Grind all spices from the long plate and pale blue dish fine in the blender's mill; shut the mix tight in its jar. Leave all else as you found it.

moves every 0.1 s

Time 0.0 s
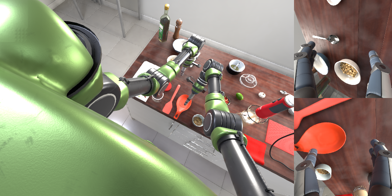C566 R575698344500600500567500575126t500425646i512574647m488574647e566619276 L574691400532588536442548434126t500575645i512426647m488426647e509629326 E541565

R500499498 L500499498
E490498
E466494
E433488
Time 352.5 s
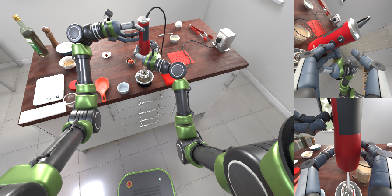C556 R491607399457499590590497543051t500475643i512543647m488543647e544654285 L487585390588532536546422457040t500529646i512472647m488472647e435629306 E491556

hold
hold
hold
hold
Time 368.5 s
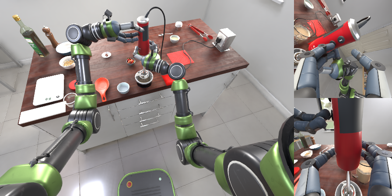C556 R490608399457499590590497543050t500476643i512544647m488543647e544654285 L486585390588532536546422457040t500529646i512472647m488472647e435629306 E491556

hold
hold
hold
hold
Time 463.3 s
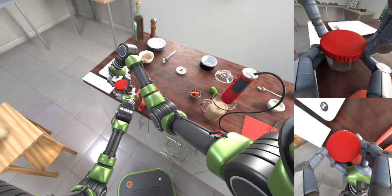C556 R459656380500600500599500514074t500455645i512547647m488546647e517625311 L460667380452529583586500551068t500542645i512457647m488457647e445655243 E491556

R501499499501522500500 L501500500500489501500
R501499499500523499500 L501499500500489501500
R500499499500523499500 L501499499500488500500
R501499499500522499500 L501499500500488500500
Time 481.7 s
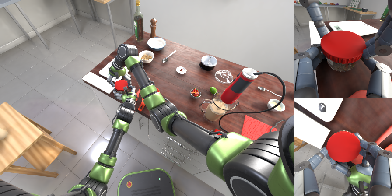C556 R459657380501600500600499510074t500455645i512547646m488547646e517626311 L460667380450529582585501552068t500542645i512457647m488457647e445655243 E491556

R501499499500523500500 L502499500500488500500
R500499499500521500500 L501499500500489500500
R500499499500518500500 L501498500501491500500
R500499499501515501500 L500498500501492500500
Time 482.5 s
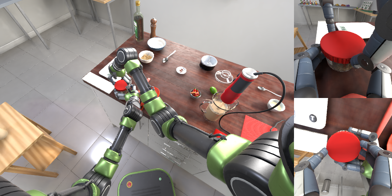C556 R459657380501600500598500479075t500455645i512547646m488547646e518630307 L460667380438529573576500565068t500541644i512457647m488456647e448654248 E491556

hold
hold
hold
R501499499
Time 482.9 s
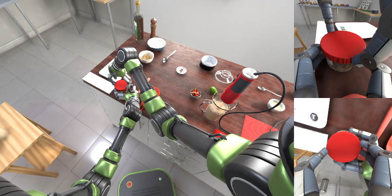C556 R458657380501600500598499483074t500455645i512547646m488546646e518629307 L460666380439529574577501564068t500541645i512456647m488456647e448654248 E491556

R501499499500501500500
R501499499500505500500
R501499499500509500500
R500499499500513500500
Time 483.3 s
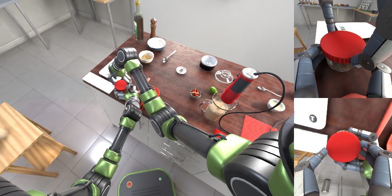C556 R459657381501600500597499477075t500455645i512547646m488547646e518629307 L460666380439529574577501563068t500541644i512457647m488456647e447654248 E491556

R500499499500515500500
R500499499500517500500
R500499499501517500500
R501499499501513500500
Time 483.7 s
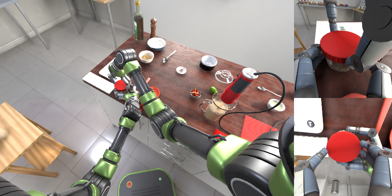C556 R458657381501600500593499464075t500455645i512547646m488547646e518631305 L460666380440529575578500563068t500541644i512456647m488456647e447654247 E491556

hold
R501499499 L500499499500497500500
hold
L500499499500496500500
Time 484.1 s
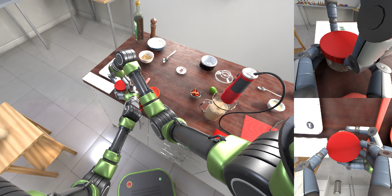C556 R459657380501600500592499460075t500455645i512547646m488547646e518631305 L460667380440529575578500562068t500541644i512456647m488455647e447654247 E491556

hold
L500499499500496500500
hold
L500499499500496500500
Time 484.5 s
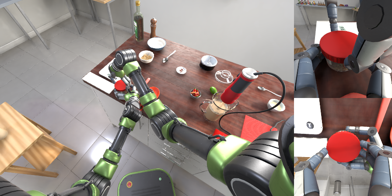C556 R459657380501600500592499460075t500455645i512547646m488547646e518631305 L460667380440528575578500563068t500541644i512456647m488455647e447654247 E491556

hold
R500499499500504501500
hold
hold
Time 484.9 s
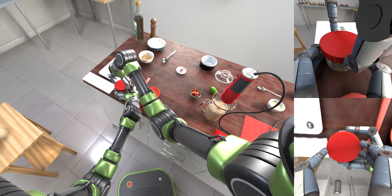C556 R459657380500600500592500460075t500455645i512547646m488547646e518631305 L460667380440528574578501563068t500540644i512456647m488455647e447654248 E491556

hold
R500499499500502500500t500520498i500483499m500482499 L499499499500499500500i500524496m500524496
R500499499500500500500t500506500i500495500m500495500 Lt500486500i500514499m500514499
R500498499500498500500t500499500i500501500m500501500 Lt500507503i500496501m500497501
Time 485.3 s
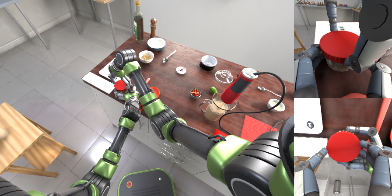C556 R458657381501600500592500462076t500454645i512547646m488548646e518631305 L460667380441528575579501562069t500541645i512455647m488455647e447654247 E491556

R501497499500495500500t500498500i500502500m500502500 Lt500519502i500485500m500486500
R501495499500492500500t500497500i500503500m500503500 Lt500521500i500483499m500483499
R501491499500489500500t500495500i500504500m500504500 L501498499
R500485499500486500500t500487500i500511500m500510500 L502498498t500507499i500495499m500494499
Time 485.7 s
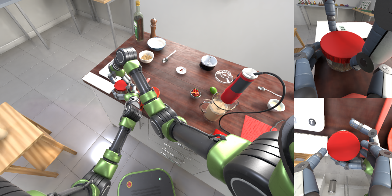C556 R459655381501600500595499470084t500449645i512551646m488551647e518630306 L460667380439529574577501563105t500561646i512440647m488439647e447654248 E491556

R500478499500485500500t500490500i500508500m500508500 L503498496
R500471499500484500500 L505496493m500501500
R501466499500484500500 L507495490t500499500
R501462499500485500500 L512493485
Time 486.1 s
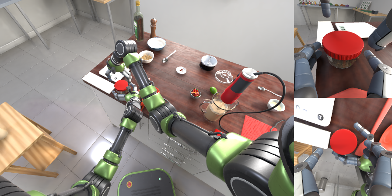C556 R458646380501600500599499488100t500441645i512558646m488558647e516626310 L461666378439528574577501564105t500562646i512439647m488440647e447655247 E491556

R501460499500487500500 L516492480
R501461499500490500500 L518491476
R501464499500492500500 L520489475
R500470498500494500500 L519489476
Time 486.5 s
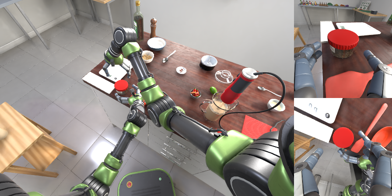C556 R459634381501600501600500499100t500441645i512558646m488558647e514621314 L467663371439529574577501563105t500561645i512439647m488440647e447655243 E491556

R500475499500495500500 L518489477
R500481499 L515491480
R501486499499497500500 L513492484
R501491499 L510494488
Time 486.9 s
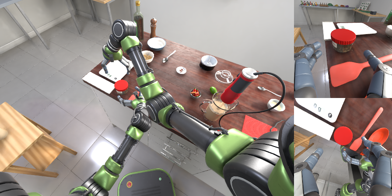C556 R459628381501600500600499503100t500441645i512558646m488558647e513617317 L472660365439528574577500563105t500561645i512439647m488440647e446655241 E491556

R500493499 L507495491
L504496494
hold
hold
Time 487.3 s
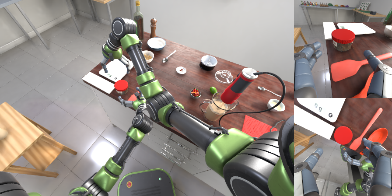C556 R458627381501600500600499504100t500441645i512558646m488558647e513616317 L473659364439529574577501564105t500561645i512439647m488440647e446655240 E491556

hold
hold
hold
hold
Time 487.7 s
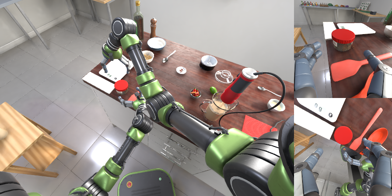C556 R458627381501600500600499504100t500441645i512558646m488558647e513616317 L473659364439529574577501564105t500561645i512439647m488440647e446655240 E491556

L501500500
hold
hold
L501499499
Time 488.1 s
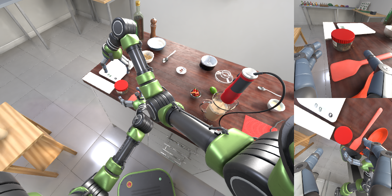C556 R458627381501600500600499504100t500441645i512558646m488558647e513616317 L473659364439529574577501564105t500561645i512439647m488440647e446655240 E491556

hold
hold
hold
R501499499
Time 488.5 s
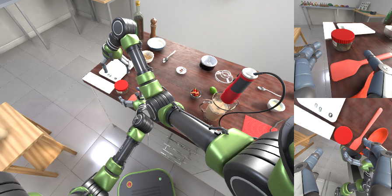C556 R458627381501600500600499504100t500441645i512558646m488558647e513616317 L473659364439529574577501564105t500561645i512439647m488440647e446655240 E491556

hold
hold
hold
hold
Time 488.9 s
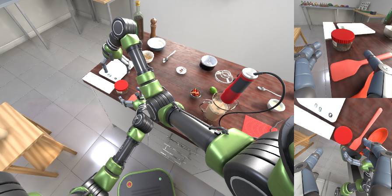C556 R459627381501600500600499504100t500441645i512558646m488558647e513616318 L473659364439529574577501564105t500561645i512439647m488440647e446655240 E491556

hold
hold
hold
hold
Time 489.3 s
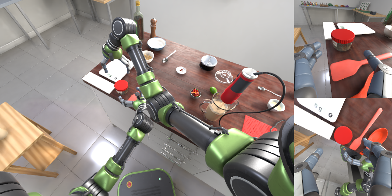C556 R459627381501600500600499504100t500441645i512558646m488558647e513616318 L473659364439529574577501564105t500561645i512439647m488440647e446655240 E491556

hold
hold
hold
hold
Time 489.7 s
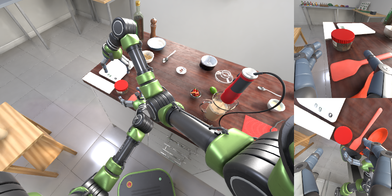C556 R459627381501600500600499504100t500441645i512558646m488558647e513616317 L473659364439529574577501564105t500561645i512439647m488440647e446655240 E491556

hold
hold
hold
hold
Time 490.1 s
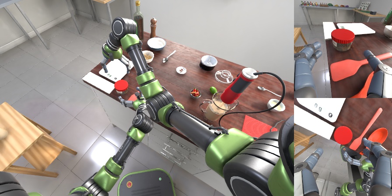C556 R459627381501600500600499504100t500441645i512558646m488558647e513616317 L473659364439529574577501564105t500561645i512439647m488440647e446655240 E491556

hold
hold
hold
hold
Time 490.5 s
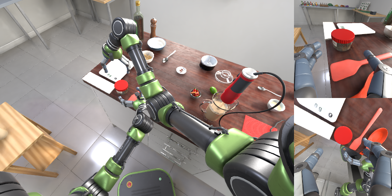C556 R459627381501600500600499504100t500441645i512558646m488558647e513616317 L473659364439529574577501564105t500561645i512439647m488440647e446655240 E491556

hold
hold
hold
hold
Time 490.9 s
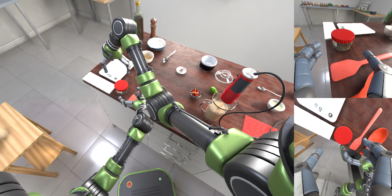C556 R459627381501600500600499504100t500441645i512558646m488558647e513616317 L473659364439529574577501564105t500561645i512439647m488440647e446655240 E491556

done
